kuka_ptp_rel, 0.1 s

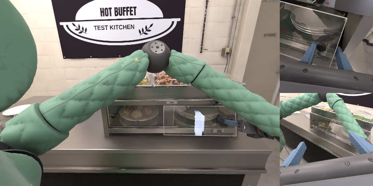R joints 25 45 33 128 -51 84 -36, 473 -404 317, 22 97 -10, 92 -17 37, 110. L joints 120 -10 -128 79 80 -107 -53, 849 -123 121, 49 80 -36, 83 -55 -10, 46. Torso joints 543. Camera 173 -211 453, 64 70 -32, 73 -69 -2

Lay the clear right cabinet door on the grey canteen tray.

R: PTP_REL {A1 0.12, A2 0.08, A3 -0.10, A4 -0.03, A5 0.00, A6 -0.06, A7 0.05}
L: PTP_REL {A1 0.30, A2 0.24, A3 1.31, A4 0.50, A5 0.97, A6 -0.16, A7 0.11}
L: GRIP(36.6)
SET_torso({t1 -0.9})
